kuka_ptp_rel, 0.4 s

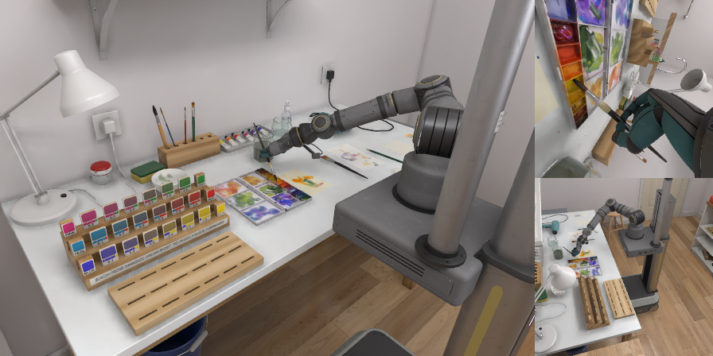R joints 64 86 66 104 -45 4 -115, 587 40 82, 82 0 -58, 0 100 0, 0, tips 15 29 90, 16 46 92, 5 37 54. Torso joints 564. Base. Camera -274 776 634, 66 -57 -49, -65 -76 2

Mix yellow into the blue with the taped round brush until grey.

PTP_REL {A1 0.01, A2 -3.70, A3 0.63, A4 1.98, A5 1.38, A6 -0.51, A7 2.03}
